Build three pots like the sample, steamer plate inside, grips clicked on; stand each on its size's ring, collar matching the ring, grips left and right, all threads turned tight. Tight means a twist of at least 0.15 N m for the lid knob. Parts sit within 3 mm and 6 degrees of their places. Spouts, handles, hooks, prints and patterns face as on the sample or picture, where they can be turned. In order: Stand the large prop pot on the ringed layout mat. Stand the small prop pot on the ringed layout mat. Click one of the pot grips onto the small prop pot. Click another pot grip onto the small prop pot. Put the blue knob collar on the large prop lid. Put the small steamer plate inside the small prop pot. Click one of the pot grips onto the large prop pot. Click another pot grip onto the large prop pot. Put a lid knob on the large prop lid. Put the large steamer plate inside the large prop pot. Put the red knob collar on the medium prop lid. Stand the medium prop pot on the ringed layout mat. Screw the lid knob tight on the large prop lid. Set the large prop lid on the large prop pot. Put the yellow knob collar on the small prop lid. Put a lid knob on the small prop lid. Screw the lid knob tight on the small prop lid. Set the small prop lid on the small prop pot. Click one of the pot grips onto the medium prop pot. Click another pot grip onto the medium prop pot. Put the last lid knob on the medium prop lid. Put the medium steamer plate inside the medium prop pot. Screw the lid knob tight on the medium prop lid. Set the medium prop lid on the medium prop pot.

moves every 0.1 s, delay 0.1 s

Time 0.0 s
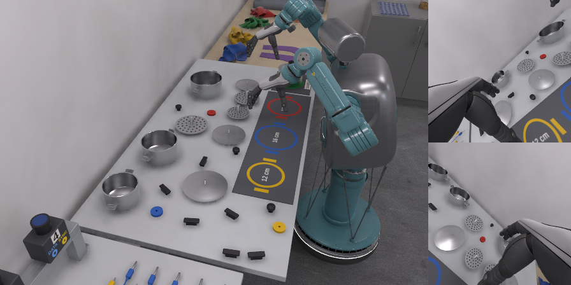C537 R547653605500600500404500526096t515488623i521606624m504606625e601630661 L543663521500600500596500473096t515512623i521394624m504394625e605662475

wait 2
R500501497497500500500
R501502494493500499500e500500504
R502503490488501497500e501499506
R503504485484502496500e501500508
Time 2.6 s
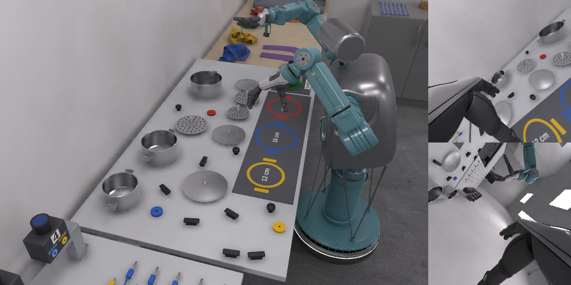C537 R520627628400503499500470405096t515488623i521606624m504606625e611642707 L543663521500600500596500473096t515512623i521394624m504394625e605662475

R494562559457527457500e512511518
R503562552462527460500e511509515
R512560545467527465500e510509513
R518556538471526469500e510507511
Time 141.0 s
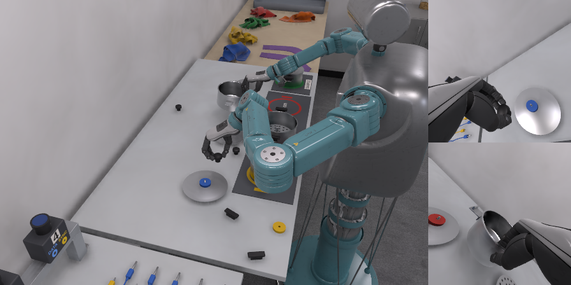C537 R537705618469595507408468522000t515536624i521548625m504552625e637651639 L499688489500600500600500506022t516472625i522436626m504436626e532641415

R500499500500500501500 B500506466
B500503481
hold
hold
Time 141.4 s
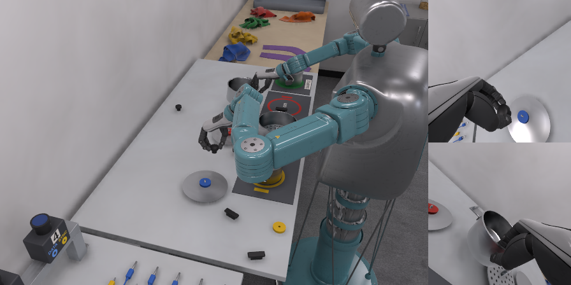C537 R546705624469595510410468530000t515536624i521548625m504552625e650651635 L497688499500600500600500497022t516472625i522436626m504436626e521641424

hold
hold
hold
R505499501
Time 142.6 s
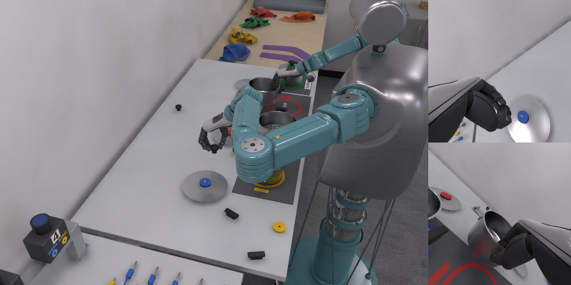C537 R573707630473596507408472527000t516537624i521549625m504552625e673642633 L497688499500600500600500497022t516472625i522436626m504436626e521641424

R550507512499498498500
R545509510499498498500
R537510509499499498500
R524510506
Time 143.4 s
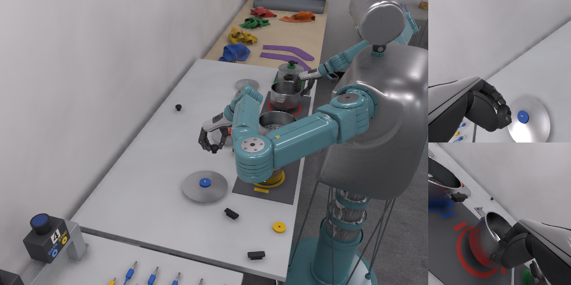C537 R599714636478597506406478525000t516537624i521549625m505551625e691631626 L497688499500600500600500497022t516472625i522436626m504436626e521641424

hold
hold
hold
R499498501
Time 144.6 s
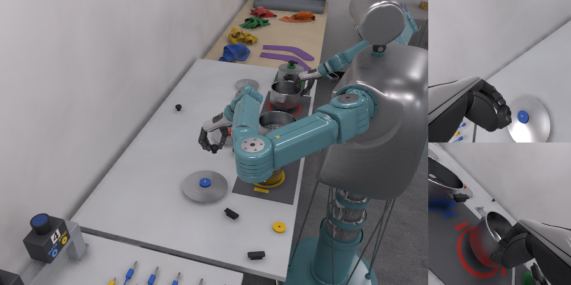C537 R598715636478597504405477520000t516537624i520550625m504551625e691631626 L497688498500600500600500497022t516472625i522436626m504436626e521641424

R500510501500493501500
R500510500
R500508500
R499503500
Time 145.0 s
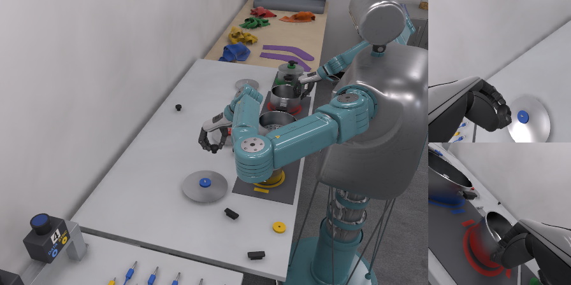C537 R599719636477597502403477512000t516537624i520550625m504551625e689633627 L497688499500600500600500497022t516472625i522436626m504436626e521641424

R499500500
hold
hold
R500500500500499500500t503516494i500495498m500497498
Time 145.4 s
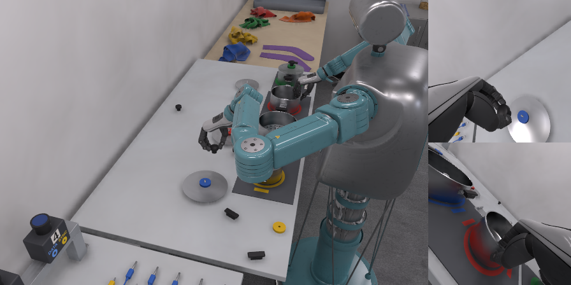C537 R598720636477597503403477512000t516537624i520550625m504551625e689634627 L497688498500600500600500497022t516472625i522436626m504436626e521641424

Rt501505498i500498499m500499499
Rt500499500i500501500m500501500
R500499501t500499500m500501500 Lt500486496
Rt501499500i500503501m500502500
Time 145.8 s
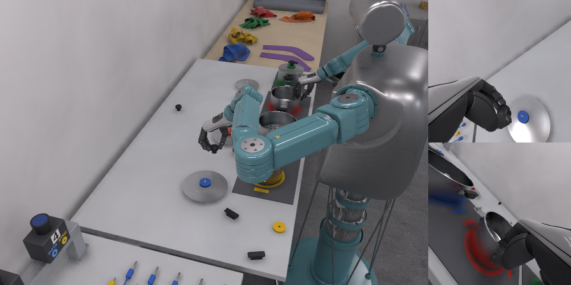C537 R598720636477597502403477511001t515535625i520549625m504552625e689634627 L497688498500600500600500497022t516472625i522436626m504436626e521641424

Rt501499500i500504501m500503500
Rt501496500i500512502m500507501
Rt500490500i500520500m500511501
Rt499493500i500515499m500509500
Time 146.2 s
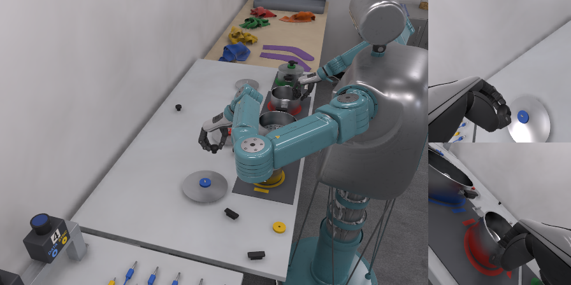C537 R599720636477597502403477511009t516532625i520555627m504558625e689634627 L497688498500600500600500497022t515472624i522436626m504435626e521641424

Rt499497500i501508498
Rt500502500i501501499m500502500
hold
hold
hold
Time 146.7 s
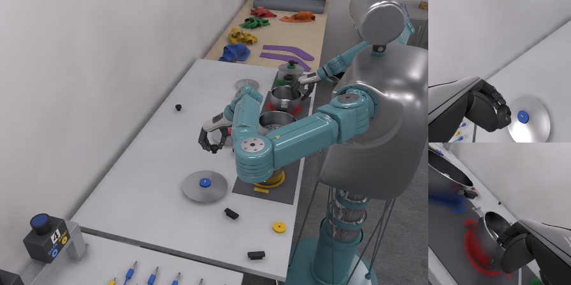C537 R598720636477597502403477511022t515528625i521566625m504565625e689634627 L497688498500600500600500497022t515472624i522436626m504435626e521641424

hold
hold
R501501500
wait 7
Re498497501 Le500501500
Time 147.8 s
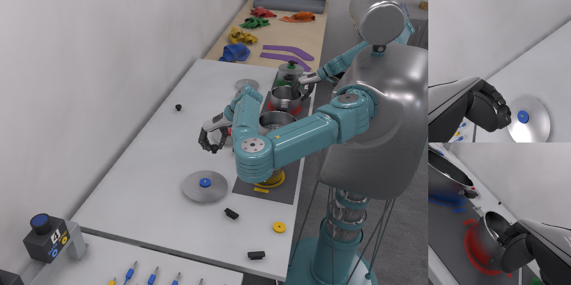C537 R599720636477597502403477511022t515528625i521566625m504565625e689634627 L497688498500600500600500497022t515472624i522436626m504435626e521641424

hold
hold
Re497496502
Re496495502
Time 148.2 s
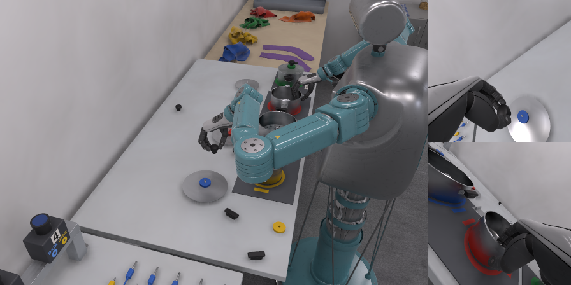C537 R599720636477597502403477511022t515528625i521566625m504565625e688633627 L497688498500600500600500497022t515472624i522436626m504435626e521641424

Re495494503
Re494493503
Re493492504 Lt502486496i498510497m500504499
Re492490505
Re490488505
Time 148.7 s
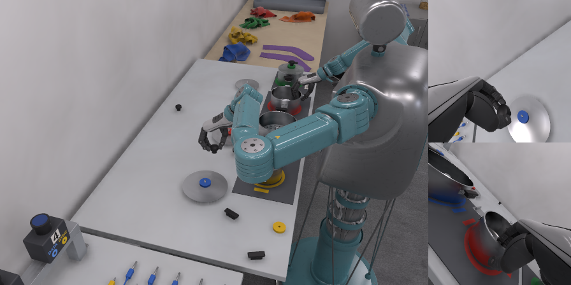C537 R599720636477597502403477511022t515528625i521566625m504565625e688633628 L497688498500600500600500497022t515472624i521436626m504435626e521641424

Re488486506
Re486484507
Re483481509
Re480478510
Re476474512
Re470468514
Re462462516
R500500500500501500500e473471513
Re479477510
Re480478510
Re480478510
Re480478510
Re480478510
Re480478510
Re480478510 Lt500487496i500510497
Re480478510
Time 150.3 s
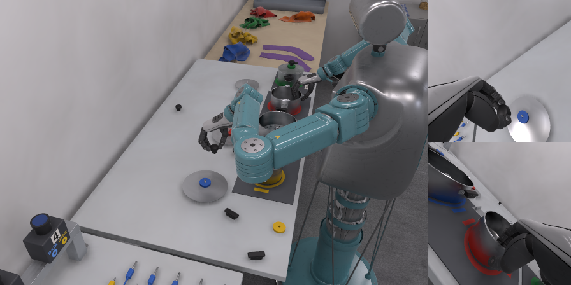C537 R599720636477597502403477511022t515528625i521566625m504565625e688633628 L497688498500600500600500497022t515472624i520436626m504436626e521641424

hold
hold
R500495500 L499501500
R500488500 L499503499500499500500
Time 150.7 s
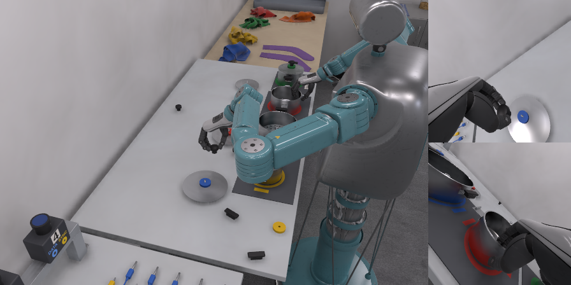C537 R599720636477597502403477511022t515528625i521566625m504565625e688633628 L497688498500600500600500497022t515472624i521436626m504435626e521641424

R501477500 L498507499500498500500
R500469500500501500500 L496510498500497500500
R494469498500506498500 L495514498500496500500
R488473496500512496500 L494518497500494500500
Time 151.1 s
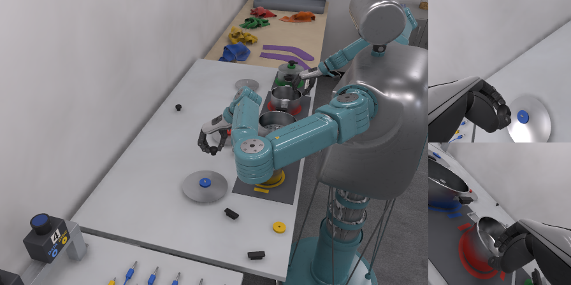C537 R599711636477597503404477513022t515528625i521566625m504565625e689626627 L496690498500600500600500500022t515472624i521436626m504435626e521642424

R483478492499516495500 L492522497500493500500
R479480492498517495500 L491524497500493500500
R478483491498517494500 L490525497500492500500
R477485490498517494500 L490525497500492500500
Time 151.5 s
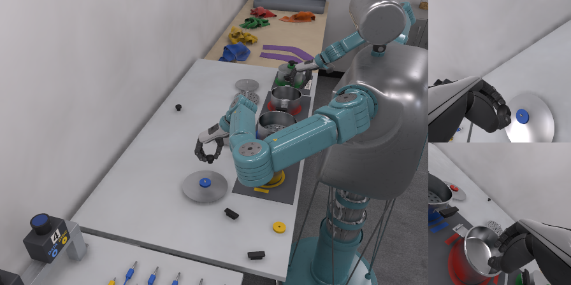C537 R593701633485599505407484533022t515528625i521566625m504565625e686623628 L493699497500600500600499509022t515472624i521436626m504435626e521646425

R477486490497517495500 L492523497500493500500
R477487491497518495500 L493519497500494501500
R477488491497517495500 L494515497500495501500
R478489491497516495500 L495512498500497500500
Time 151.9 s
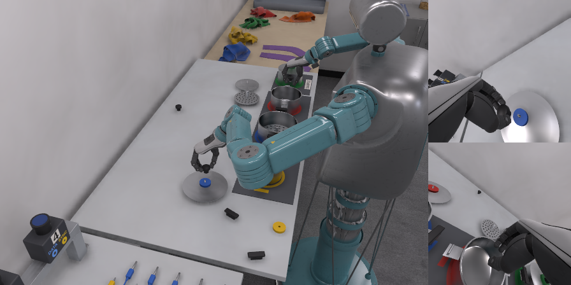C537 R583695629494600503417493556022t515528625i521566625m504565625e679648630 L489709496500600500598500520022t515472624i521436626m504435626e521650428

R482491493498513496500 L497508499500498500500
R488494495498509497500 L498505500
R495498497 L499502500500499500500
hold
